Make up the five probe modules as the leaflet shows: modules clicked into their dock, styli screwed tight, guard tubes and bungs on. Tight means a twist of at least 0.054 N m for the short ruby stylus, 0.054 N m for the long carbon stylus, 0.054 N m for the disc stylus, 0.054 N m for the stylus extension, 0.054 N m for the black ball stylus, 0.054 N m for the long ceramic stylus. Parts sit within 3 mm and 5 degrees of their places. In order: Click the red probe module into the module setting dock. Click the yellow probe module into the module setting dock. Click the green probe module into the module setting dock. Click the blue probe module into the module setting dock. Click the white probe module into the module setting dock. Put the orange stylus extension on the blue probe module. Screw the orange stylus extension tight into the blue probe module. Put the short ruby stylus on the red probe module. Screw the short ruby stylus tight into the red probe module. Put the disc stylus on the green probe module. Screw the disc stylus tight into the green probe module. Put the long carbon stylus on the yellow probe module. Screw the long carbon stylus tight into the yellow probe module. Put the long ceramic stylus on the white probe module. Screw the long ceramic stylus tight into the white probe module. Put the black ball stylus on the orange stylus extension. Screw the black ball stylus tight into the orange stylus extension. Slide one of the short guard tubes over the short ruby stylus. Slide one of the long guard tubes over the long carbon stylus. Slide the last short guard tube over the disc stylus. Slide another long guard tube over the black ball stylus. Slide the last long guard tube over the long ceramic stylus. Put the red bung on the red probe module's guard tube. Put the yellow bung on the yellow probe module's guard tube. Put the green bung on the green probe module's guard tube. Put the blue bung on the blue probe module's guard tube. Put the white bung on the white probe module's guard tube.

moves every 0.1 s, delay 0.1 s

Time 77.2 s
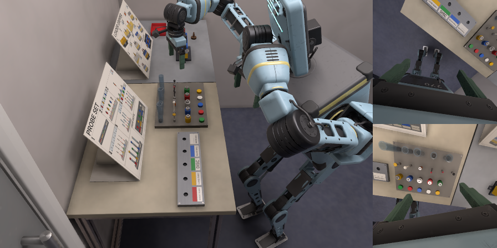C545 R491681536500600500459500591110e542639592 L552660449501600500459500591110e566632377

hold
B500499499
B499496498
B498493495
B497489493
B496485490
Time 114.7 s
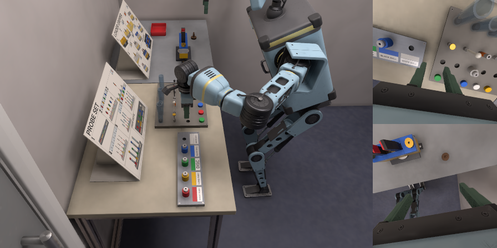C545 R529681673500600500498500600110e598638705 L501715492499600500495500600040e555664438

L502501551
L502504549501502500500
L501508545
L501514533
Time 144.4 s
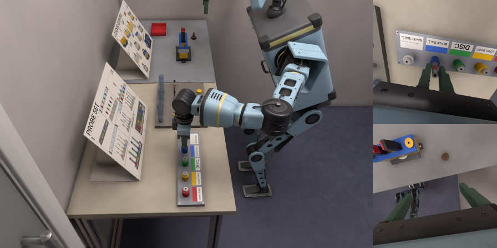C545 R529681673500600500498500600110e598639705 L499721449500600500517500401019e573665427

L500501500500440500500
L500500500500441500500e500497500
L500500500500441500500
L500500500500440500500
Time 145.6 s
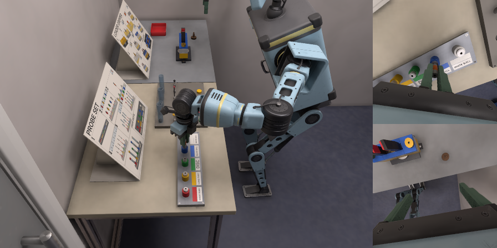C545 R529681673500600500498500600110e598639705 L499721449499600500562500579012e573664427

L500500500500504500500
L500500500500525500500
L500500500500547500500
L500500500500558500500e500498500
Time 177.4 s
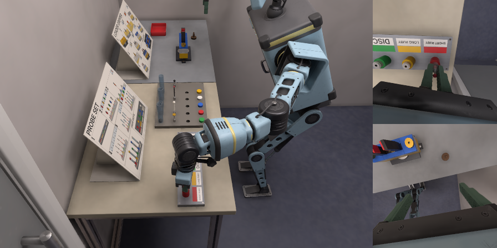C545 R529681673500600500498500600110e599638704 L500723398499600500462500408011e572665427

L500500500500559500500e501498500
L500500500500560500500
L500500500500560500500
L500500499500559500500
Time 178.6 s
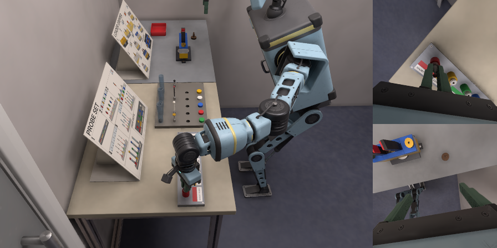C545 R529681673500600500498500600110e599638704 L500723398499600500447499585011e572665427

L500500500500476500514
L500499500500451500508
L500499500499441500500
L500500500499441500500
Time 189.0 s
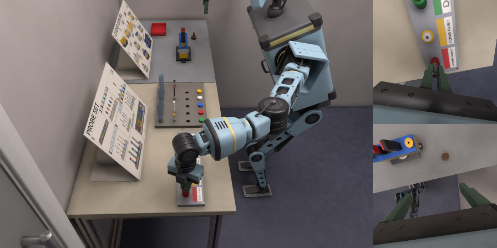C545 R529681673500600500498500600110e599638704 L500723398499600500580501440011e571664428

L500501500500559500500
L500501500500559500500
L500501500500560500500
L500501500500560500500e501497500
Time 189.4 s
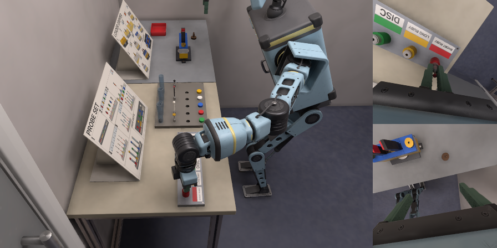C545 R529681673500600500498500600110e599638704 L500723398499600500506500400011e572665427

L500501500500560500500
L500501500500560500500
L500501500500560500500
L500501500500560499500
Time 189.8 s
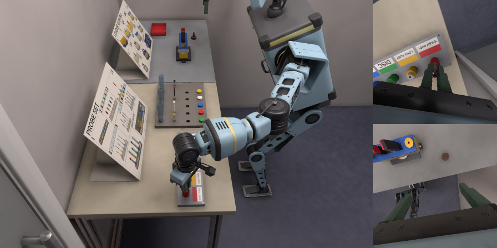C545 R529681673500600500498500600110e599638704 L500723398499600500426499432011e572665427

L500501500500560499500
L500501500500560500500
L500501500500560500500
L500502500500560500500
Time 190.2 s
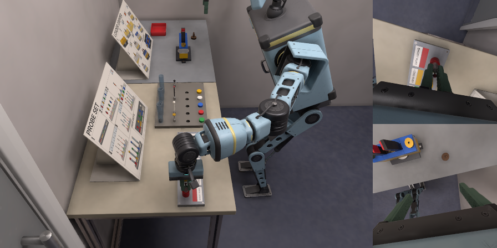C545 R529681673500600500498500600110e599638704 L500723398499600500401499514011e572666427

L500502500500560499500e498499501
L500502500500556499500
L500502500500536500500
hold
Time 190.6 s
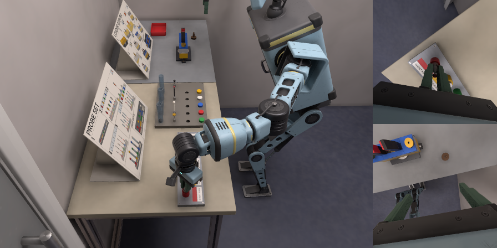C545 R529681673500600500498500600110e599638704 L500723398499600500443500582011e572665427

hold
hold
L500502500500500499514
hold
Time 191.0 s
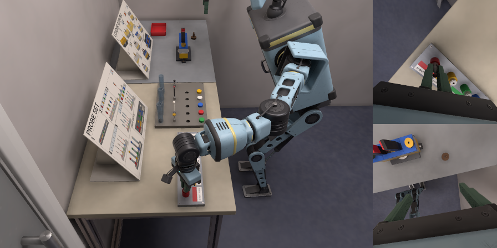C545 R529681673500600500498500600110e599638704 L500723398499600500447499585012e572665427

L500501500500500500500
L500499500
L500491500
L500479500
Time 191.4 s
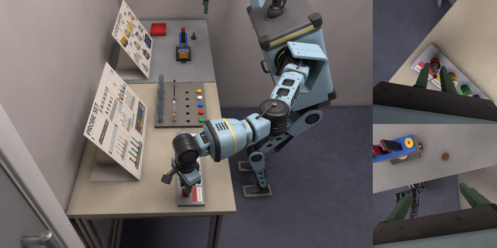C545 R529681673500600500498500600110e599638704 L500724398499600500447500585025e572665427

L499466502
L499455507500501500500
L497457519500503500500
L495471535500506500500e505487500
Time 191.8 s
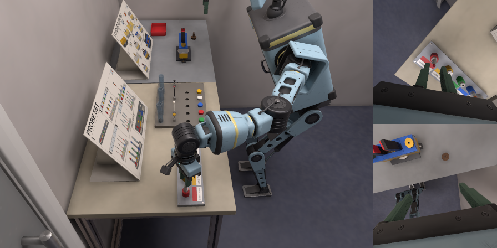C545 R529681673500600500498500600110e599638704 L499708400499600500448499585025e572660428

L494488547500508499500
L493500552500508500500
L493506554500508500500
L493509554501509500500
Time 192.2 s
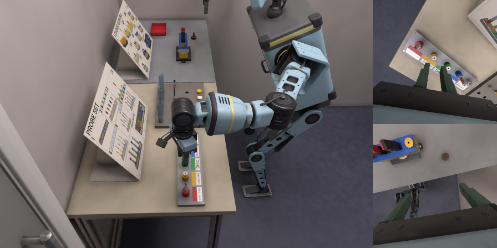C545 R529681673500600500498500600110e599638704 L497703420499600499458500591025e574658427

L492509554501509500500
L492508555501509500500
L493508555501509500500e487496509
L493509554501508500500
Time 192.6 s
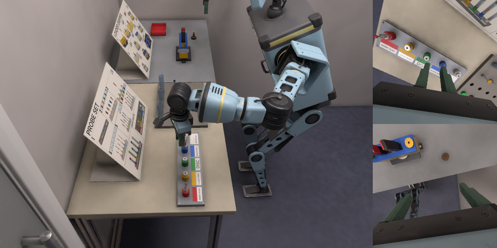C545 R529681673500600500498500600110e599638704 L494707444499600500470500595025e569658429

L493508553500508500500
L493509554500509500500
L492508554501509500500
L492508554501509500500e476496518
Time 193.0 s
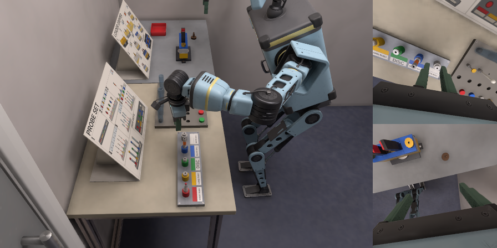C545 R529681673500600500498500600110e599638704 L491711467499600500483500599025e560658435

L493509553501509500500
L493510552500508500500
L494514541500506500500
L496518524501504500500
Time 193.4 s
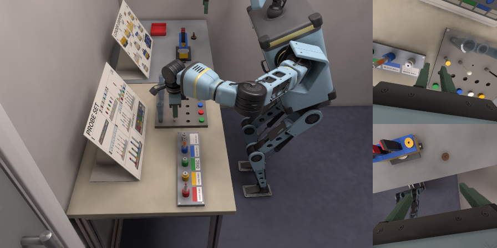C545 R529681673500600500498500600110e599638704 L488715489500600500495500600025e550658444

L499516509
L500509502
L500502500
hold
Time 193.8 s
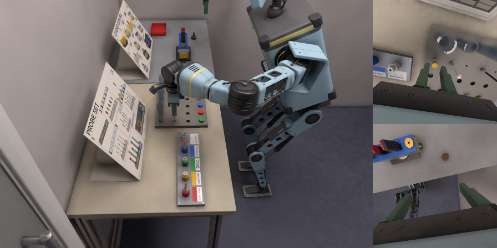C545 R529681673500600500498500600110e599638704 L488720493500600501497499600025e549660445

hold
L499508499
L499516499
L500523500499500500500
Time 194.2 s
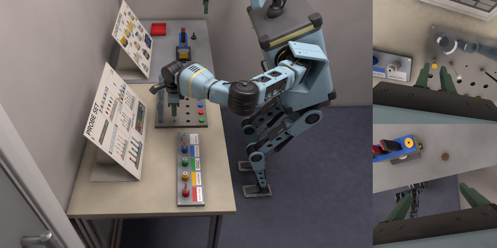C545 R529681673500600500498500600110e599638704 L487722493500600501497499600025e549661445

L500524500
L501521500
L500515500500500500475
L500508500
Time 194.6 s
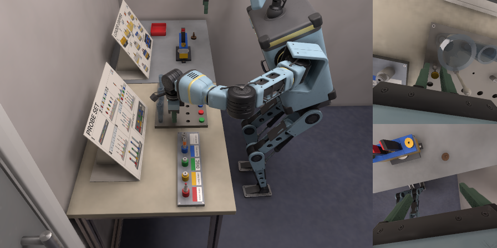C545 R529681673500600500498500600110e599638704 L487731493500600500497500600025e548665446

hold
hold
L500498500
L500486498500495500500e503490498
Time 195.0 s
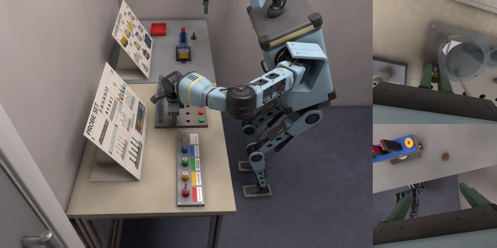C545 R529681673500600500498500600110e599638704 L487733493500600500497500600014e548665446

L501474495500488500500
L502472490500472500500
L504479484500457500500
L504485481501450500500
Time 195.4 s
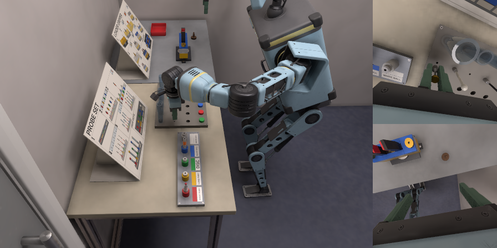C545 R529681673500600500498500600110e599638704 L488723490500600500468500595014e551660443

L504491480501449500500e511493490
L504494481500449500500
L503494482500449500500
L504494481500448500500
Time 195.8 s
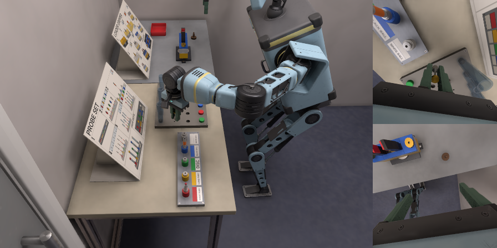C545 R529681673500600500498500600110e599638704 L490719482499600501412499547014e556658439

L504494480500448500500
L504494481500449500500e509495492
L504494482500449500500e510494494
L504494481500449500500e510497493
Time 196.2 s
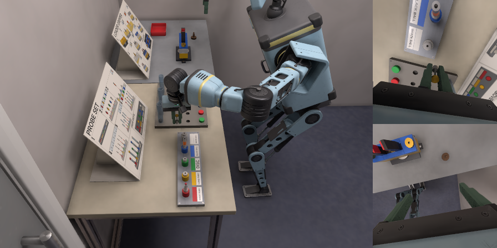C545 R529681673500600500498500600110e599638704 L491717474499600500404499472014e560657436

L504495481500449500500e510499493
L503494481500448500500e510497494
L503494481500449500500
L504494481500449500500
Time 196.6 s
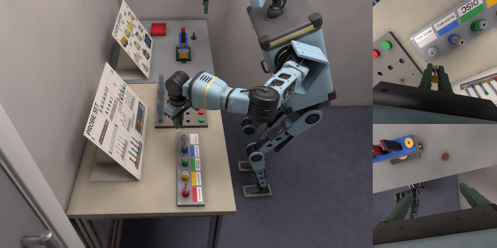C545 R529681673500600500498500600110e599638704 L493714465499600500450500413014e564656433

L504494481500448500500
L504494481500448500500
L504494481500449500500e509498495
L504494481500449500500e509494496
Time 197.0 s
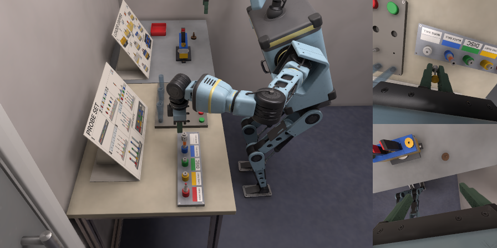C545 R529681673500600500498500600110e599638704 L494712457499600500524500403014e568656430

L504494481500448500500
L504495481500448500500
L503494481500449500500
L504494481500449500500
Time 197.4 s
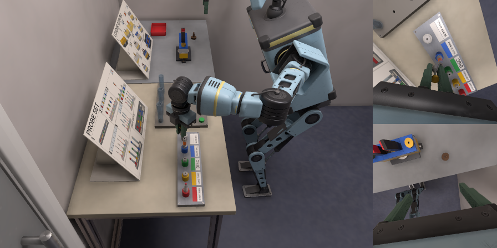C545 R529681673500600500498500600110e599638704 L496709449499600500584501447014e572656429

L504495481500449500500
L504497481500449500500e507498497
L504499481500448500500e507498497
L503502482500448500500e507501497
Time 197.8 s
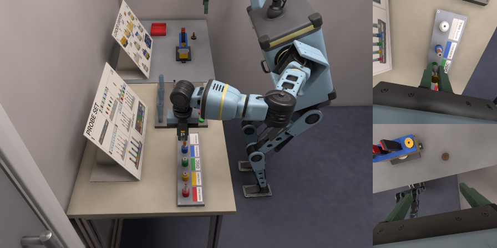C545 R529681673500600500498500600110e599638704 L498707441499600500598501519014e575655427

L504508482500450500500e505503497
L503518484500457500500e505505497
L502526487500466500500
L502528492500480500500
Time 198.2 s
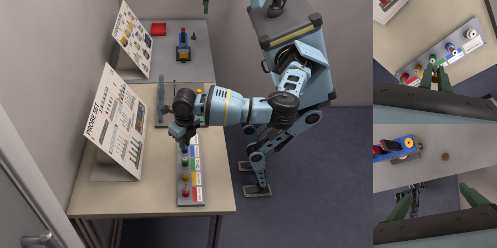C545 R529681673500600500498500600110e599638704 L499713433499600500564500577014e576658426

L501523497
L500513500
L500505501500500500500
hold
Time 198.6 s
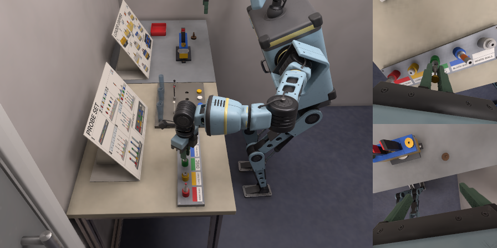C545 R529681673500600500498500600110e599638704 L499721432499600500554500584014e577660425

hold
L500502500501500500500
L500504500
L501505499
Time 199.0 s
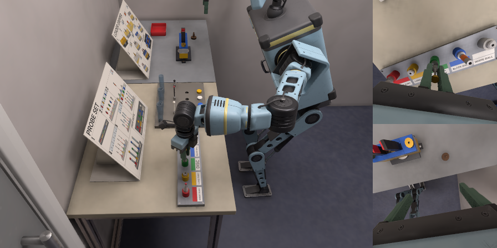C545 R529681673500600500498500600110e599638704 L499721432499600501554500584014e576660425

L501505500500504500500
L500504500500524500500
L500502500500545500500
L500501500500556500500e500500499
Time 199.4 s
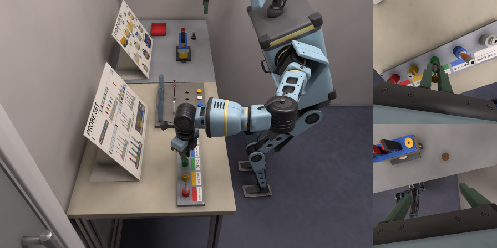C545 R529681673500600500498500600110e599638704 L499723432499600501572500569014e577661425

L500501500500558500500
L499501500500559500500
L499501500500559500500
Re500501500 L499501500500558501500e500499500
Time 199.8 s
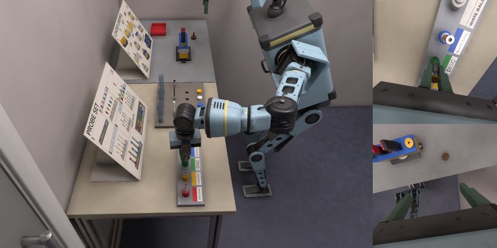C545 R529681673500600500498500600110e599638704 L499723432500600501600500490014e576661425

L499501500500558501500
L499500500499559501500
L499500500499559500500
L500500501500559500500e500500499
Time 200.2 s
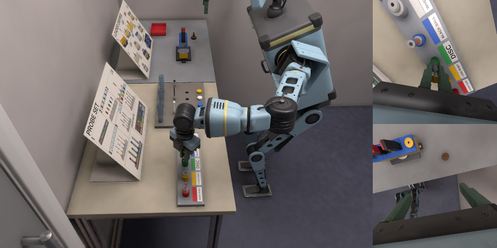C545 R529681673500600500498500600110e599638704 L499723432499600500557501418014e576662425

L500500501500558500500
L500500501500558500500
L500500501500558500500
L500500501500559500500e502499499
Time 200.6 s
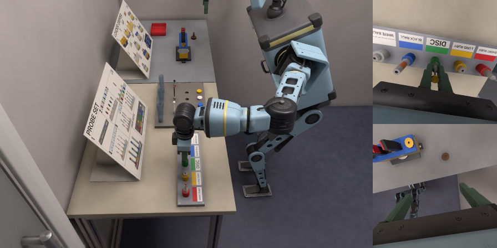C545 R529681673500600500498500600110e599638704 L499723432499600500474500403014e576662425

L500500501500559500500
L500500501500558500500
L501500500500558500500
L501500500500558500500e501499499
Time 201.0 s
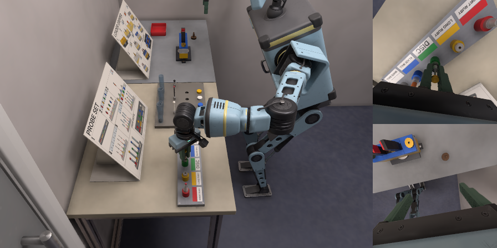C545 R529681673500600500498500600110e599638704 L499723432499600500410499457014e577663425

L501500500500558500500
L500500500500559500500
L500500500500559500500
L500500500500558500500e499500500
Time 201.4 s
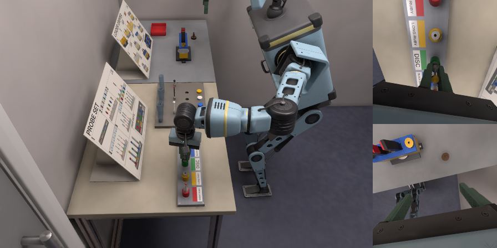C545 R529681673500600500498500600110e599638704 L499723432499600501409499541014e577663425

L500500500500558500500
L500500500500558500500
L500500499500555500500e502499499
L500500500500535500500
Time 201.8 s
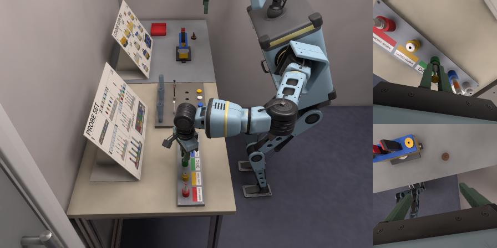C545 R529681673500600500498500600110e599638704 L499723432499600501471499596014e577663425

hold
L500500500500502500500
hold
hold
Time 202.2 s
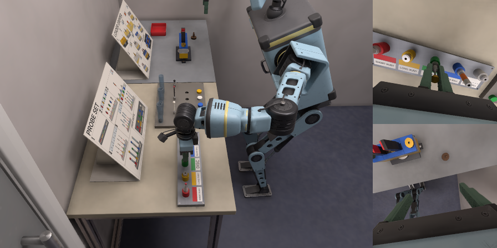C545 R529681673500600500498500600110e599638704 L499723432499600500492500600014e577663425

L499500500500476500514
L499499500500451500508
L499499500500441500500
L500500500500440501500e501497499
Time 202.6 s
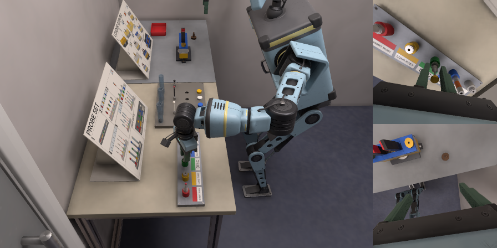C545 R529681673500600500498500600110e599638704 L499723432499600500439499580022e576663425

L500500500500440501500
L500499500501440500500
L500501500501441500500
L500501500500441500500e499499500
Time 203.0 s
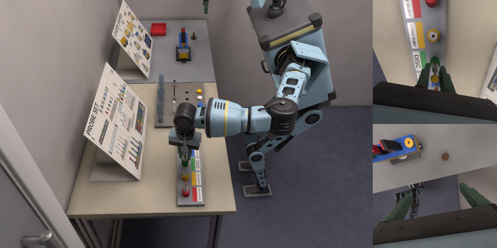C545 R529681673500600500498500600110e599638704 L499723432499600500400499503022e577662425

L500500500500441500500
L500499500500440500500
L501501500500440500500e500498499
L500500500500440500500
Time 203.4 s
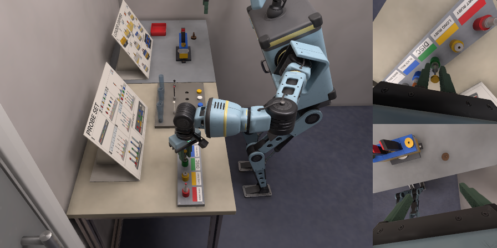C545 R529681673500600500498500600110e599638704 L499723432499600500434500425022e577662425

L500499500501441500500
L500500500500441500500
L500500500500440500500e500497499
L500500500500440500500
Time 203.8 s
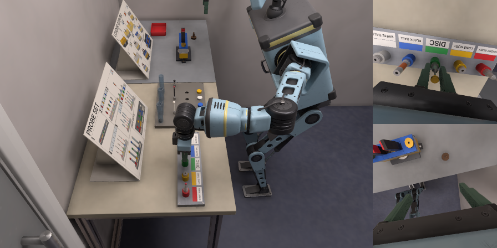C545 R529681673500600500498500600110e599638704 L499723432500600500516500401022e576661425

L500500500500441500500
L500501500500441500500
L500500500500440500500e500498499
L500500500500440500500
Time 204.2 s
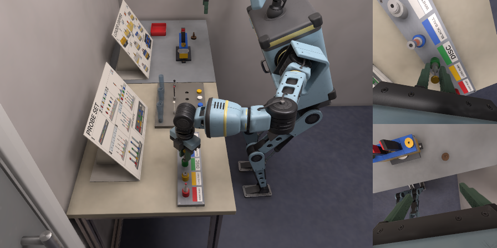C545 R529681673500600500498500600110e599638704 L499723432499600500587501450022e576661425

L500499500500441500500
L500500500500441500500e499498500
Re499503501 L500500500500440500500
L499500500501440500500
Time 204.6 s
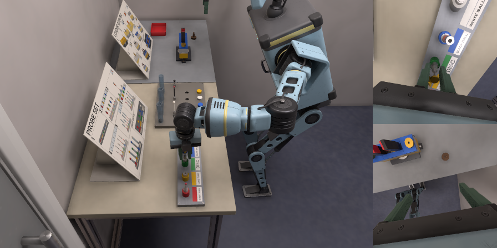C545 R529681673500600500498500600110e598638705 L499723432499600500594501535022e576661425

Re500502500 L500501500501440500500e500498500
L500499500500444500478
L500500500500465500500
L500500500
